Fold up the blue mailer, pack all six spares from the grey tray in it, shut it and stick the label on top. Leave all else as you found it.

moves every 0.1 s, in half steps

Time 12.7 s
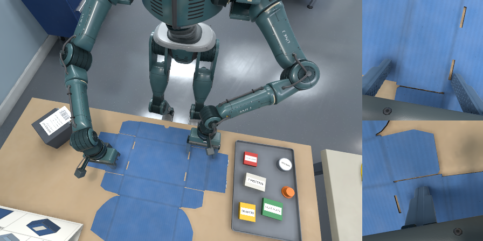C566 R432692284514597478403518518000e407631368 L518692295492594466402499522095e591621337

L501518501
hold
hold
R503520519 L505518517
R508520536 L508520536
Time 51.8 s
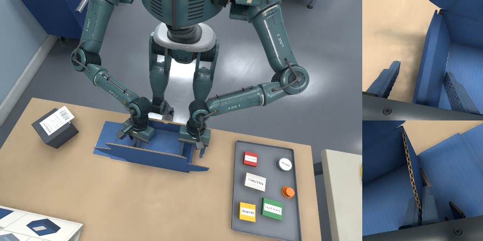C566 R452691303478589460411499545002e409642376 L508689294490589456402499520069e585624336

hold
L501504499
hold
L501502499500500497460
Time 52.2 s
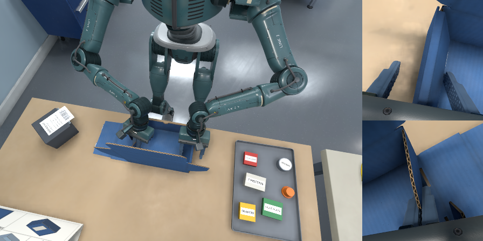C566 R453691303478589460411499545002e409642376 L508690294490589456402499520070e585625336

L501502499500500497460
L500502497500500500460
hold
hold
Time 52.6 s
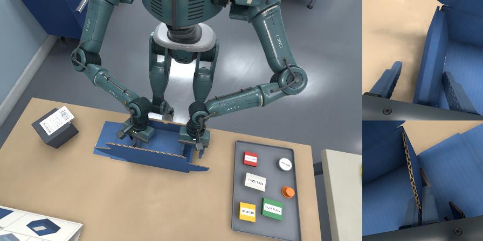C566 R453691303478589460411499545002e409642376 L508690294490589456402499520060e585625336

L500502497500500500460
L500502497500500500460
L501502499501500499460
L504502496500500497462
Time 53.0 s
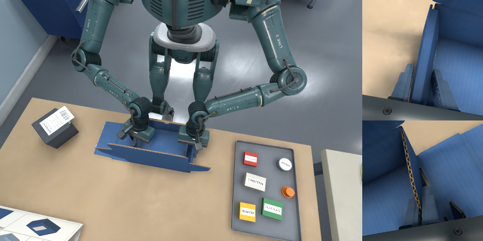C566 R453691303479589459410499544002e410642376 L507690294489589456402499521026e584625336

L507502496
hold
hold
hold
hold
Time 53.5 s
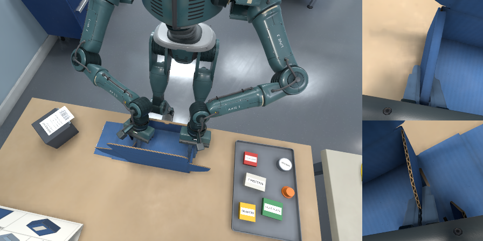C566 R453691303479589459410499545002e409642376 L509689293491589455402500520008e585625336

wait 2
L494514500500500500507
L494524500e492504500
L494532500
L494540503501500499507
